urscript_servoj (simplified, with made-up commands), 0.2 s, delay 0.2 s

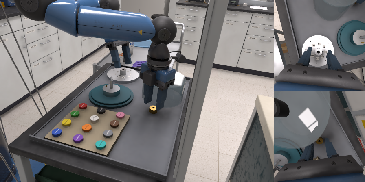R joints -4 37 49 0 -86 135, 640 -173 47, 0 0 -100, 75 -66 0, 39. L joints -15 6 98 7 -85 159, 518 67 70, 27 -21 -94, -60 -80 0, 52. Torso joints 833. Base. Camera 591 -760 417, -1 87 -50, 100 5 6
right: servoj([-0.0737, 0.6463, 0.8527, 0.0038, -1.4997, 2.3596])
right: rq_move(150)
left: servoj([-0.2661, 0.1015, 1.7093, 0.1295, -1.4850, 2.7700])
left: rq_move(115)
set_torso([0.833])
set_base([0.000, 0.000, 0.0000])

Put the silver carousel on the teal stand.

right: servoj([-0.0809, 0.6686, 0.7455, -0.0066, -1.4091, 2.3619])
right: rq_move(210)
left: servoj([-0.2642, 0.0911, 1.6330, 0.1273, -1.3984, 2.7709])
left: rq_move(218)
set_base([0.000, 0.000, -0.0001])
